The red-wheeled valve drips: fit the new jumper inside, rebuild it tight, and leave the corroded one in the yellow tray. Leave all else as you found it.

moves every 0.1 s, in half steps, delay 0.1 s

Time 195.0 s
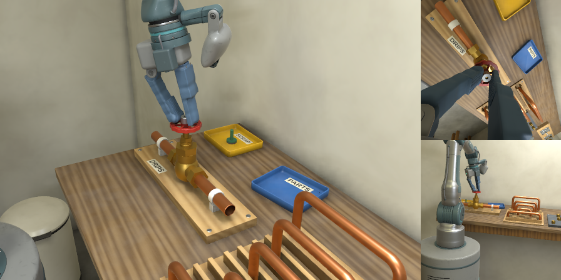C528 R492580419521597491590478463016e399488382

hold
hold
R498504498500500500510
hold
hold
hold
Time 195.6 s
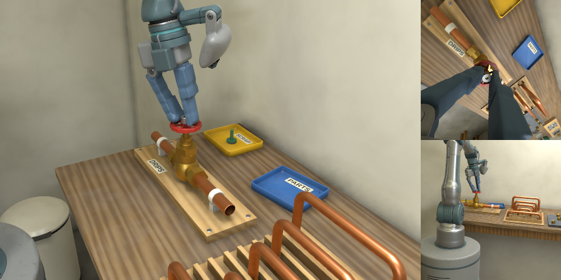C528 R492580419520597491588478458016e399488382

hold
hold
R498490498
R500474496498494498500
R495448495498470496500
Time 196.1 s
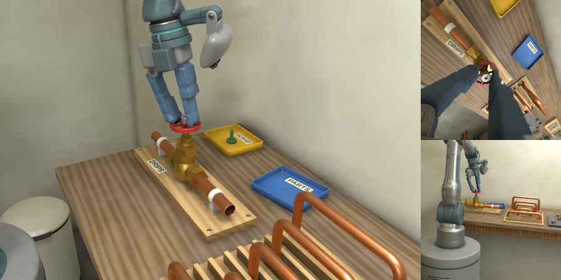C528 R492580419520598491588478458026e399488382

R487430494499442492534
R479420493495420487500
R474422495494408483500
R474430497488402479500
R474438497487402476500
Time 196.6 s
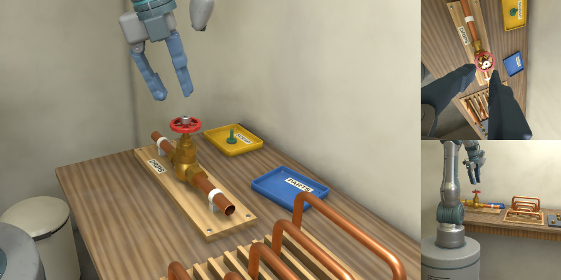C528 R489564418530595501595470506040e386487375

R476450497483406474500
R478458495481414472500
R480470496485432474500
R484478496488452480500
R492488499493474491500
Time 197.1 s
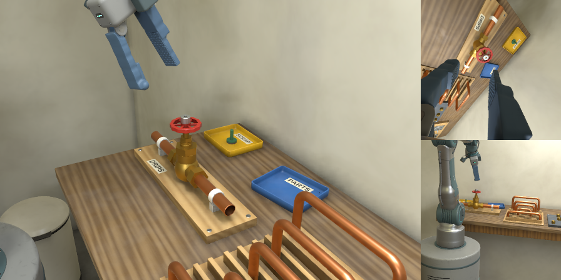C528 R484552417544588518555458572060e369490367

R498494500496490498500
hold
R498498500500500500500
hold
hold
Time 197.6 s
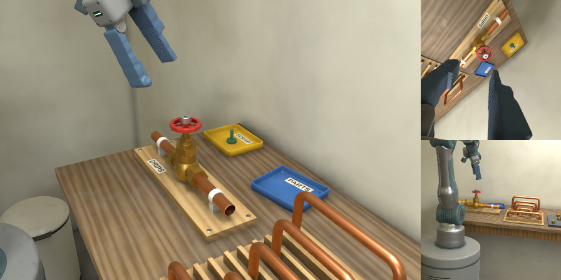C528 R483551417545587520544458579060e366490367

hold
hold
hold
hold
hold
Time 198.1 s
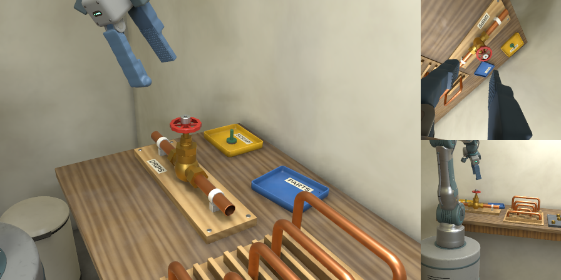C528 R483551417545587520544458579060e366490367

hold
hold
hold
hold
hold
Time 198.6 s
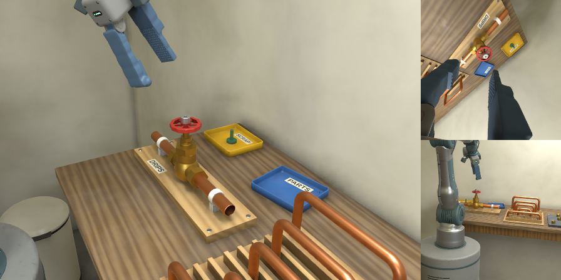C528 R483551417545587520544458579060e366490367

done
